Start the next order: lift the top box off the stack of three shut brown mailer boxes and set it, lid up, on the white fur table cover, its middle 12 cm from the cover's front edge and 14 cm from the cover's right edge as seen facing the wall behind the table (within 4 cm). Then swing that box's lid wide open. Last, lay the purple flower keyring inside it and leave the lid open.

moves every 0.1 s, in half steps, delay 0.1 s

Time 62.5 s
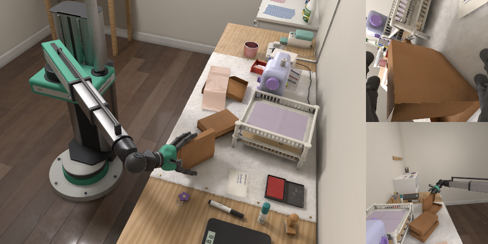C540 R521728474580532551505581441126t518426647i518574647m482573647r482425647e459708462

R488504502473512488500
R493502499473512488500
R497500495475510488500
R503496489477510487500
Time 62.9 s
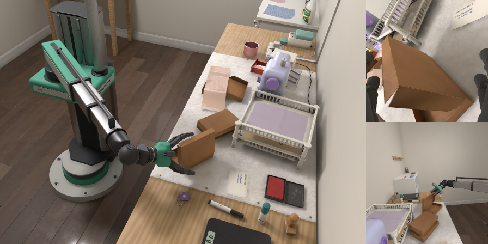C540 R519728474587532537507566425126t518426647i518574647m482573647r482425647e452708471

R509490484479510486500
R513486482481508486500
R514484479483508486500
R514484479486506487500
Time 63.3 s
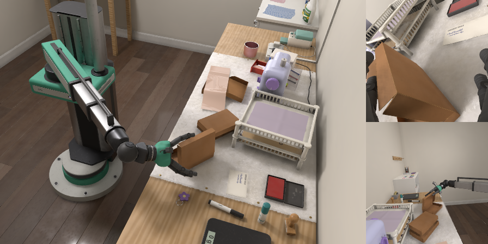C540 R522726469593528525508552415126t518426647i518574647m482573647r482425647e451708474

R515486478487504489500
R519488476490502490500
R521488475489502492500
R521490475489500492500
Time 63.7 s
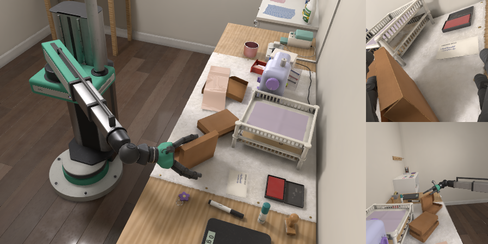C540 R526723464595523521510543410126t518426647i518574647m482573647r482425647e454708471

R521490475487500493500
R521494472485500494500
R523494471485500494500
R527496469485500494500
